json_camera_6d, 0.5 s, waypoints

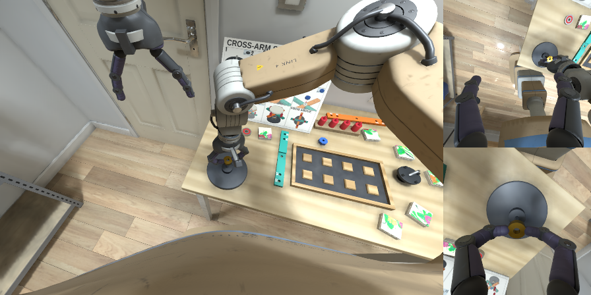R 20 47 574, 0 54 84, -97 21 -13, 23, tips 0 -21 130, 0 19 130. L -143 -117 365, 0 54 84, 100 -5 4, 126, tips 0 75 146, 0 -74 147. Base. Camera 583, 0 -54 -84
{"right": {"position": [0.020, 0.047, 0.574], "rotation": [0.244, 0.817, -0.522, -0.970, 0.206, -0.132], "gripper": 0.023, "thumb": [0.000, -0.021, 0.130], "index": [0.000, 0.019, 0.130]}, "left": {"position": [-0.143, -0.117, 0.365], "rotation": [-0.064, -0.841, 0.537, 0.998, -0.053, 0.036], "gripper": 0.126, "thumb": [0.000, 0.075, 0.146], "index": [0.000, -0.074, 0.147]}, "base": [0.000, 0.000, 0.000]}

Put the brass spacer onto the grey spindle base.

{"right": {"position": [0.021, 0.063, 0.597], "rotation": [0.243, 0.817, -0.522, -0.970, 0.205, -0.132], "gripper": 0.009, "thumb": [0.000, -0.014, 0.127], "index": [0.000, 0.009, 0.126]}, "left": {"position": [-0.142, -0.117, 0.365], "rotation": [-0.064, -0.841, 0.537, 0.998, -0.053, 0.036], "gripper": 0.126, "thumb": [0.000, 0.075, 0.146], "index": [0.000, -0.074, 0.147]}, "base": [0.000, 0.000, 0.000]}
